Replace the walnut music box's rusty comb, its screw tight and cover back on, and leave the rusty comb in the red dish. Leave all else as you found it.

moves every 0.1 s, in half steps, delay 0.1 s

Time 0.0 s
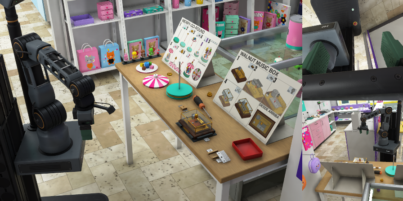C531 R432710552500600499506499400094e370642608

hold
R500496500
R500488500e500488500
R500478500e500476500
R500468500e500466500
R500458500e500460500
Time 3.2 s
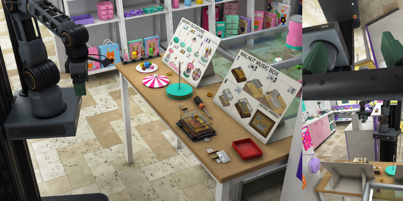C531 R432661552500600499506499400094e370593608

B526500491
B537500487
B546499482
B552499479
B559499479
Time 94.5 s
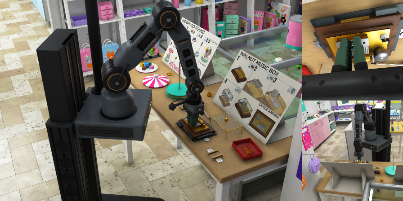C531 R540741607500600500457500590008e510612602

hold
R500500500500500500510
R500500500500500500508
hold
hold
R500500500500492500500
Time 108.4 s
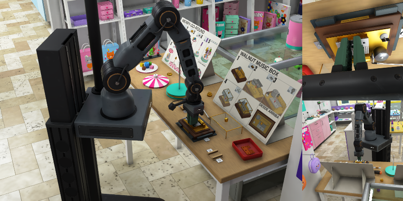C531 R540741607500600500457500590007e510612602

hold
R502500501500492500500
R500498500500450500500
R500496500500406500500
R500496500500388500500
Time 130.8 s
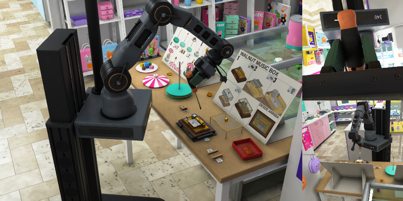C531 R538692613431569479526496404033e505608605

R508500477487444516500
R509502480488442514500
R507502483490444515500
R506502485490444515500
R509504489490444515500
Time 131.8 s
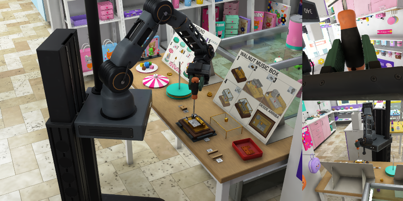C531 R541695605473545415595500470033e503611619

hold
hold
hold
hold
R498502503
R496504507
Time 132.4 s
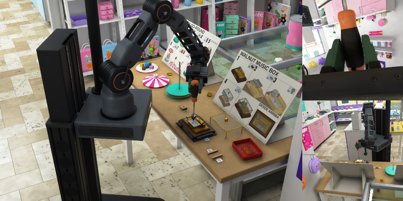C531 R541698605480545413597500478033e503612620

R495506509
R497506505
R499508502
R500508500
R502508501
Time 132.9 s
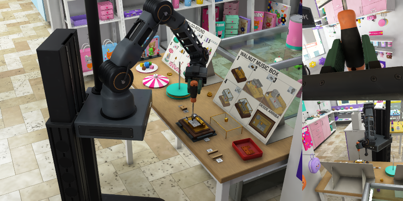C531 R540700607480545413597500478033e503613621

R502506501
R500506500
R498508499
R500508500
R500508500
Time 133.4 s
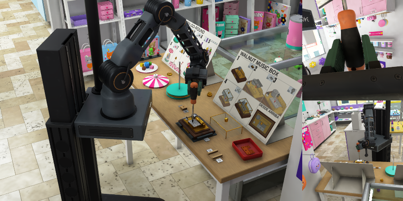C531 R540702607480545413597500478033e504614622

R500508500
R500500500
hold
hold
hold
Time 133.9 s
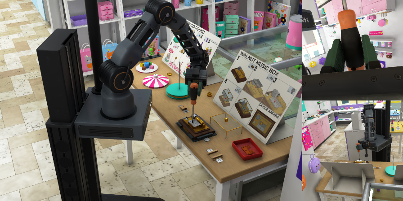C531 R541702607480545413597500478033e505614622

hold
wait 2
R498502499
R498504499
hold
R502506501499510502500
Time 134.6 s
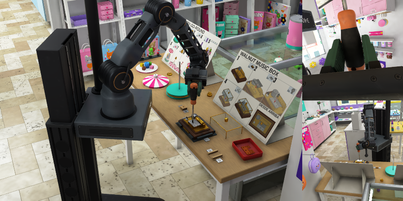C531 R540702607480545413597499478033e504614622

R497506501500524500500
R499506497502534501500
R500506500502538501500
R499506502500538500500
R499506502500538500500
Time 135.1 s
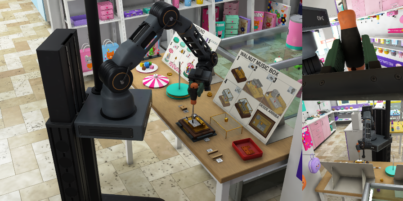C531 R540702607458544421588499453033e509617620

R498506499503538499500
R498506499503538499500
R498506499503538499500
R499506502500538500500
R501506503500538500500
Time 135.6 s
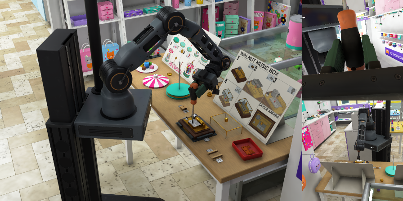C531 R540703607431544443563499423033e516622614

R498504499503538499500
R498504499503538499500
R497504501501538498500
R501506503500538500500
R501506503500540500500
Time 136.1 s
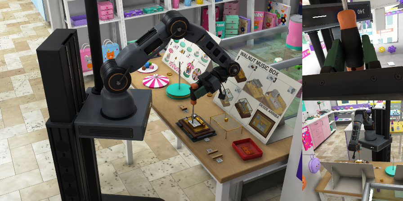C531 R540703607415544470533499406033e520624608

R499506502501540498500
R499506502501540498500
R499506502501540498500
R499506502501540498500
R499506502501540498500
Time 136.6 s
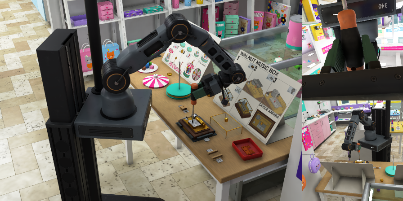C531 R540703607410544498502499400033e521624601

R499506502501540498500
R503508504500536500500
R503506504500526500500
R499506502501518498500
R499506502501518498500
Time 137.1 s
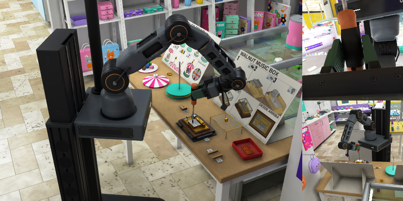C531 R540703608413544522475499403033e521623595

R499506502501518498500
R499506502501516498500
R499508502501516498500
R501508503500516500500
R501506503500516500500
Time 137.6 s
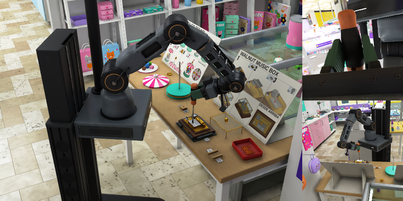C531 R540703608417544533463499407033e520622592

R499506502501518498500
R499506502501518498500
R502506501500518500500
R502506501500518500500
R498506503499516497500
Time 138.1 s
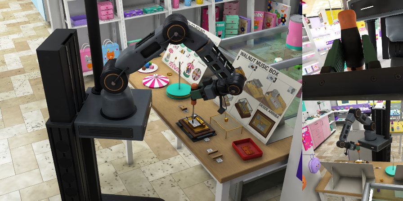C531 R540703608421544543452499412033e519621590

R498506503499516497500
R502506501500518500500
R503506502500518500500
R502508501500518500500
R498506503499518497500
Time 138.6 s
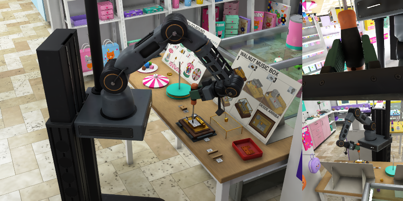C531 R540703608426544551443499418033e518620588

R498506503499518497500
R502506501500518500500
R502506501500518500500
R502508501500518500500
R501508503498518499500
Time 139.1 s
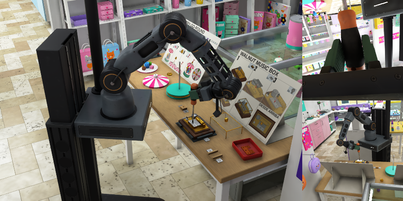C531 R540703608433544560433499426033e517618586

R501506503498518499500
R501506503498518499500
R500500500500496500500
hold
hold
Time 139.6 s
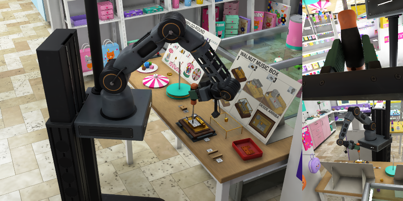C531 R540703608435544562430499428033e516617585

hold
hold
R500498500500496500500
R497490501499492497500
R497472501
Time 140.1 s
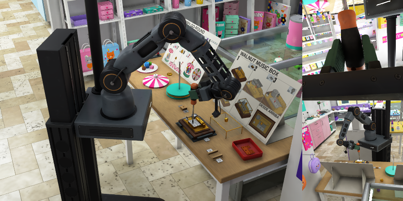C531 R540702608434544561431499427033e516617585

R500458504498502499500
R503458527490514492500
R506464556480522482500
R509478583471530475500
R516496598465534472500
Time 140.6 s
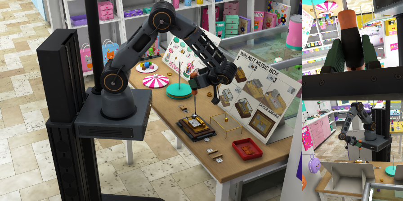C531 R541693619450561561422498438033e503606591

R522514604458532472500
R525528603456530473500
R527544600453528474500
R531558597449526476500
R535566593448524478500
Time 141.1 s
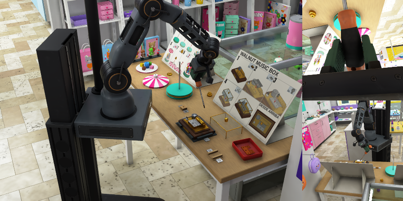C531 R549702647482592536407497462033e495603607

R536572584451522477500
R527588567451518477500
R514608553447510480500
R505628540443506482500
R501636528443504482500
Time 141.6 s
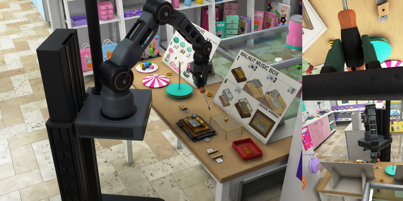C531 R554724664500600494403499476033e503615625

R500620516451502484500
R501594507463500489500
R502562501479500493500
R501534498
R501512498
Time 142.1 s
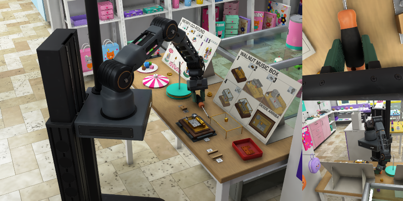C531 R555750667509592461402500478033e509641645

hold
hold
R498500499500500500517
hold
hold
hold
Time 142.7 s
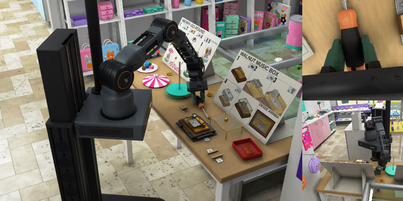C531 R554751667509592462403501478033e509642645

hold
hold
hold
hold
R500478500500498500500
R500450500500496500500
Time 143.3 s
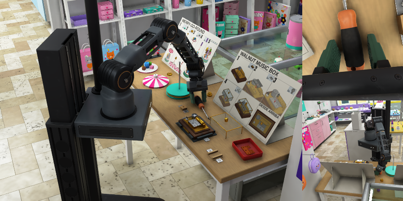C531 R554750667509592461403500478050e509641645

R501424498502494501500
R501412494502492501500
R506422476505478503500
R512440454508460507500
R517462427511442509500
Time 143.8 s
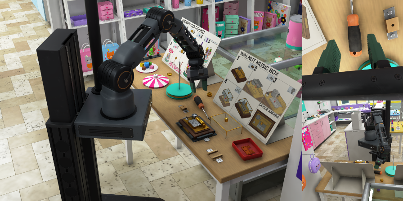C531 R555730664513593466407500464050e504623636

R520480410513428510500
R521490404512422511500
R518494409511424513500
R517496416508428514500
R515498419506430515500
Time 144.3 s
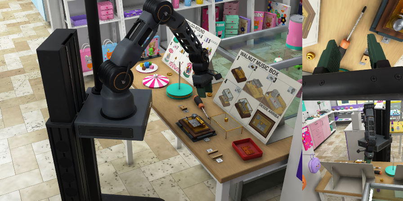C531 R560726642519597487445500417050e503612620

R514502421505434516500
R514504416503432515500
R515504412500430516500
R516504410498432515500
R512504420498440512500
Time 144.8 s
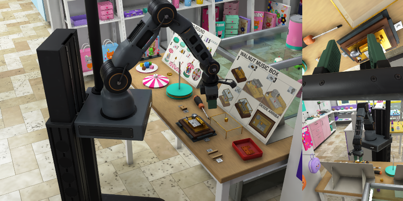C531 R564726618508600500507500400050e507610605

R511502440497454510500
R507502463497470505500
R503502483
R500500496499498502500
hold
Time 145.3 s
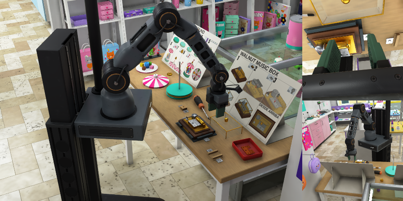C531 R566727604501600501542500409050e511612598

hold
R516510509500500500482
R531518517
R548528524498498499500
R553534527
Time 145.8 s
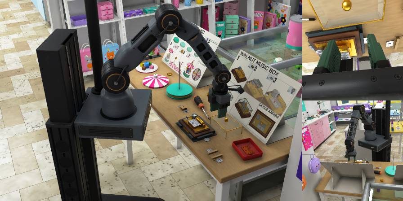C531 R569729606500600501542501409045e513615599

R543538522
R527540513
R515538506
R507532504
R502518501
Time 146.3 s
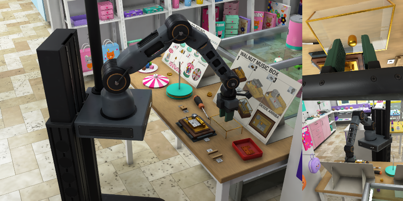C531 R579739610500600500542500409032e522626602

hold
hold
R500500500500500500468
hold
hold
hold
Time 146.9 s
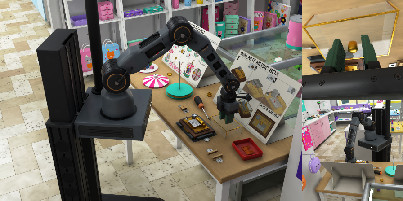C531 R579742610500600500542500409032e523628602

hold
hold
hold
hold
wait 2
R500474500
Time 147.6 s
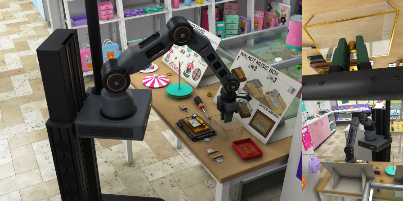C531 R579742610500600500542500409015e523628602

R500448500
R496428500
R484422500
R452438501
R419464501
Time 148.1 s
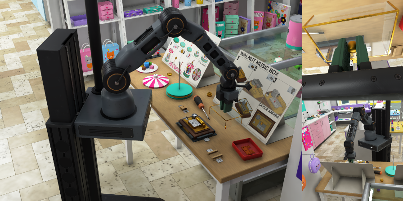C531 R577726611501600500542500409015e517618602

R393484503
R384496502
R396502502
R422508500
R454526500
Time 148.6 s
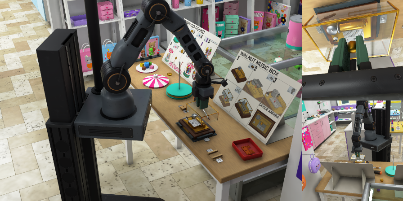C531 R549723612501600500543499410015e500605601

R481540501
R497544501
R500540500
R501522498
hold
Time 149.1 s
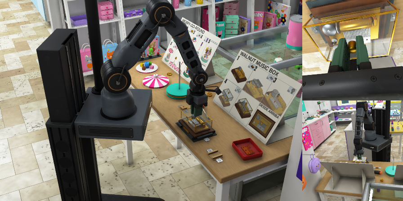C531 R545733612500600500543500410015e505608603

R500498500
hold
hold
R500502500
hold
R500504500
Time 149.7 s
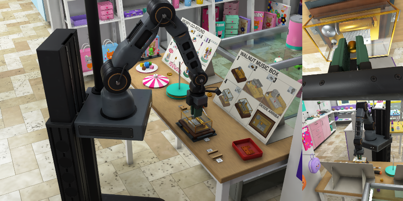C531 R545734612500600500543500410015e505608603

R500504500
R500506500
R500506500
R500506500
R500506500
